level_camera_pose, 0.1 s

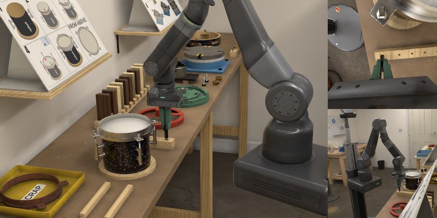R -15 696 1681, 1 100 0, -95 1 30, 5. Base. Camera 1618, -1 36 93, 100 3 0
R496674670501600500405501530005 B500500500

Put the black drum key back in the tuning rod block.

R496675670501600500405501530000
